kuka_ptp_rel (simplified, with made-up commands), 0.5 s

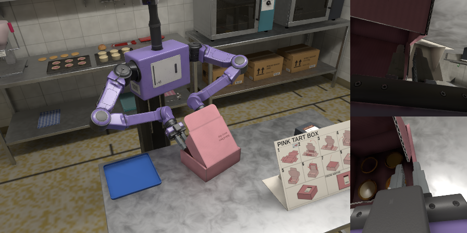R joints 57 54 82 134 -159 -96 128, 463 -139 959, 86 1 -52, -2 -100 -4, 19. L joints 83 30 59 127 -138 -109 154, 461 69 958, 86 0 -52, -3 100 -5, 19. Torso joints 839. Base. Camera 1356 -783 1838, -70 47 -54, 59 81 -7

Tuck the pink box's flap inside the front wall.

R: PTP_REL {A1 5.30, A2 -3.85, A3 -2.22, A4 8.09, A5 13.13, A6 -10.92, A7 -18.64}
L: PTP_REL {A1 20.03, A2 12.60, A3 -15.74, A4 10.22, A5 -16.96, A6 36.57, A7 -26.87}
L: GRIP(6.2)
